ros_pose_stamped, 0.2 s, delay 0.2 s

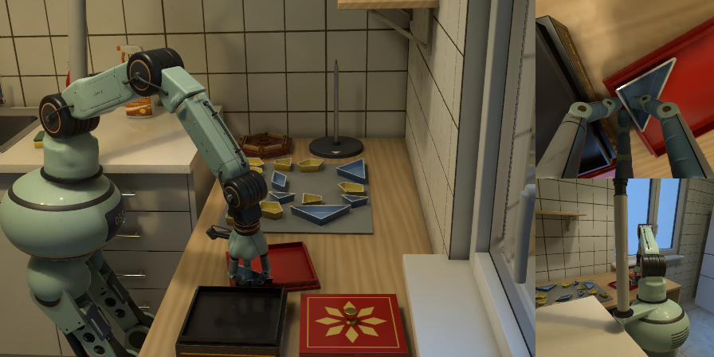R 482 -292 38, -3 15 -99, 71 70 9, 12, tips 0 -13 145, 14 8 146, -11 5 146. Base. Camera 698 -1670 876, -11 92 -38, 99 10 -4
pose: {position: {x: 0.4823, y: -0.2919, z: 0.0381}, orientation: {x: -0.383, y: -0.920, z: -0.064, w: 0.044}}
gripper: {position: 0.0115}
thumb: {thumb_x: 0.0000, thumb_y: -0.0130, thumb_z: 0.1454}
index: {index_x: 0.0135, index_y: 0.0081, index_z: 0.1464}
middle: {middle_x: -0.0115, middle_y: 0.0050, middle_z: 0.1455}
base: {forward: 0.0000, left: 0.0000, turn_left: 0.000}

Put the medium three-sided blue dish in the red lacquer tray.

pose: {position: {x: 0.4823, y: -0.2918, z: 0.0377}, orientation: {x: -0.383, y: -0.920, z: -0.065, w: 0.044}}
gripper: {position: 0.0215}
thumb: {thumb_x: 0.0000, thumb_y: -0.0172, thumb_z: 0.1464}
index: {index_x: 0.0152, index_y: 0.0090, index_z: 0.1464}
middle: {middle_x: -0.0180, middle_y: 0.0115, middle_z: 0.1468}
base: {forward: 0.0000, left: -0.0001, turn_left: 0.000}
